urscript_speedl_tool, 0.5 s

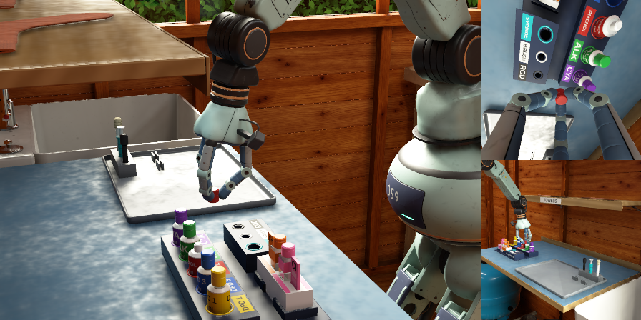R -48 398 1033, -18 98 -2, -98 -18 -7, 14, tips 0 -15 146, 13 7 146, -13 7 147. Base. Camera 512, 0 32 95, 100 1 0

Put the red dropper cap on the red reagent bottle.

speedl(in_tool([0.219, 0.047, -0.015, 0.01, -0.02, 0.00]), a=5)
rq_move(254)
set_thumb([0.000, 0.000, 0.000])
set_index([0.000, 0.000, 0.000])
set_middle([0.000, 0.000, 0.000])
set_base([0.000, 0.000, 0.000])
